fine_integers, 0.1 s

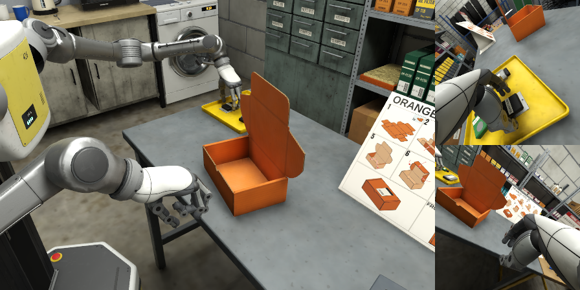R 505 -394 203, 19 6 -98, 93 31 20, 26, tips 15 30 134, 25 71 136, 7 72 135, -11 44 72. L 704 395 30, 0 0 -100, -49 87 0, 65, tips 12 -10 134, 26 -92 136, 7 -92 135, -11 -44 71. Base. Camera 522 -872 667, 8 83 -55, 99 -12 -3
50518,-39446,20257,17609,24429,2493,2585,1515,2972,13391,2539,7149,13579,719,7207,13536,-1094,4378,7157,70391,39519,2964,8030,-30341,-9,6521,1198,-1047,13426,2556,-9181,13571,662,-9195,13549,-1109,-4364,7132,0,0,0

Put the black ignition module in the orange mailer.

50483,-39438,20271,17613,24432,2504,2576,1526,2949,13387,2539,7145,13581,698,7237,13457,-1096,4377,7166,70394,39606,2571,8033,-30355,-20,6517,1177,-1019,13424,2556,-9249,13570,654,-9146,13558,-1109,-4363,7190,4,6,-3
